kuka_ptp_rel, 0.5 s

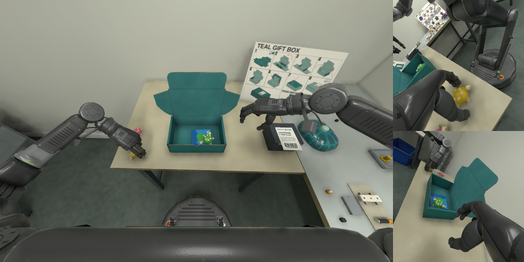R joints 66 74 -65 120 100 -48 -23, 410 -214 153, 9 15 -99, 49 86 17, 53, tips 15 12 124, 24 81 126, 6 81 126, -10 40 66, -21 40 59. L joints 35 59 -39 99 101 -89 -86, 354 286 15, 0 1 -100, 39 92 0, 68, tips 15 -5 124, 24 -88 126, 6 -88 126, -10 -40 66, -21 -39 60. Torso joints 278. Base. Head 0 52. Camera 91 0 557, 57 0 -82, 0 -100 0

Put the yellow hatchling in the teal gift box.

L: PTP_REL {A1 -0.08, A2 0.06, A3 0.02, A4 0.05, A5 0.02, A6 0.05, A7 -0.04}
L: GRIP(40.7)
L: SET_thumb({thumb_x 0.0, thumb_y -13.7, thumb_z 0.0})
L: SET_index({index_x 0.0, index_y 15.0, index_z 0.2})
L: SET_middle({middle_x 0.0, middle_y 15.6, middle_z 0.1})
